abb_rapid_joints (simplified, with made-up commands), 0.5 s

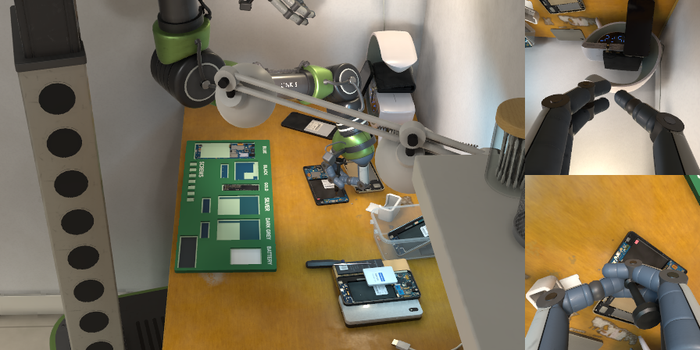R joints -17 -3 78 -31 -69 -95, 426 -145 52, -8 15 -99, -53 83 17, 0, tips 0 4 125, 12 -1 128, -12 4 128. L joints -18 -31 128 -46 -57 -60, 438 165 302, 71 -29 -64, 35 94 -4, 4, tips 0 11 146, 12 -10 147, -12 -10 147. Torso joints 792. Base. Camera -116 -1398 1054, 23 78 -58, 96 -28 0
T_ROB_R: MoveAbsJ [-17.3,-2.7,78.1,-31.2,-69.4,-95.4], v10, fine, tool0;
T_ROB_R: g_MoveTo 0.0;
T_ROB_R: Set_thumb [0.0,3.9,124.8];
T_ROB_R: Set_index [11.5,-1.2,128.2];
T_ROB_R: Set_middle [-11.5,3.7,127.6];
T_ROB_L: MoveAbsJ [-18.2,-31.2,128.2,-45.8,-56.7,-60.5], v10, fine, tool0;
T_ROB_L: g_MoveTo 4.2;
T_ROB_L: Set_thumb [0.0,10.9,145.7];
T_ROB_L: Set_index [11.5,-10.3,146.7];
T_ROB_L: Set_middle [-11.5,-10.3,146.5];
Set_torso [791.7];
Set_base [0.0,0.0,0.0];

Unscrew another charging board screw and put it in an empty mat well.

T_ROB_R: MoveAbsJ [-16.3,1.0,74.1,-15.6,-101.8,-29.2], v150, fine, tool0;
T_ROB_R: Set_thumb [0.0,18.2,111.9];
T_ROB_R: Set_index [11.5,-15.3,118.6];
T_ROB_R: Set_middle [-11.5,-7.1,120.6];
T_ROB_L: g_MoveTo 4.6;
T_ROB_L: Set_thumb [0.0,11.7,146.2];
T_ROB_L: Set_index [11.5,-10.8,146.6];
T_ROB_L: Set_middle [-11.5,-10.4,146.5];
Set_base [-0.1,0.0,0.0];
